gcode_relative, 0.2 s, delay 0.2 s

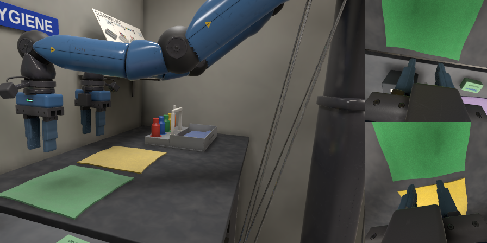R 627 28 149, 0 0 -100, 96 -27 0, 39. L 678 201 146, 0 1 -100, -97 26 0, 39. Base. Camera 312 745 312, 6 -98 -17, -100 -7 4

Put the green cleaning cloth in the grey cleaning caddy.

T1 G91 G1 X0.2 Y-0.8 Z-20.7
T2 G91 G1 X-0.1 Y0.2 Z-20.4
